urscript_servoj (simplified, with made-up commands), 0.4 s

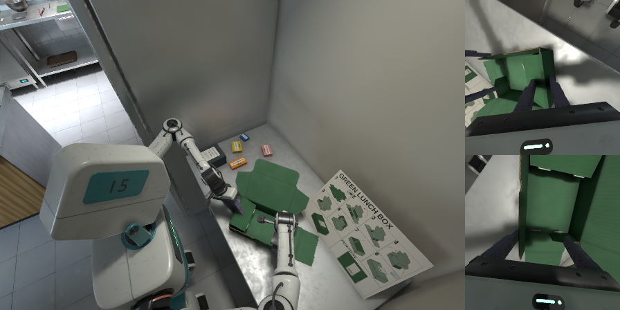R joints 109 23 -121 87 106 -61 -72, 537 -103 73, 12 9 -99, 78 61 15, 117. L joints 92 48 -101 128 69 -60 126, 418 82 73, 30 -34 -89, -58 68 -45, 37. Torso joints 400. Base. Camera 252 -331 1066, 22 58 -78, 91 -41 -4
right: servoj([1.8988, 0.4064, -2.1059, 1.5165, 1.8576, -1.0634, -1.2488])
right: rq_move(21)
left: servoj([1.6054, 0.8364, -1.7596, 2.2329, 1.2115, -1.0389, 2.2006])
left: rq_move(181)
set_torso([0.400])
set_base([0.000, 0.000, 0.0000])

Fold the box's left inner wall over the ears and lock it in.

right: servoj([1.8885, 0.3954, -2.1033, 1.4946, 1.8648, -1.0717, -1.2599])
right: rq_move(33)
left: servoj([1.5991, 0.8284, -1.7666, 2.2240, 1.2156, -1.0414, 2.1970])
left: rq_move(182)
set_base([0.000, 0.000, -0.0003])
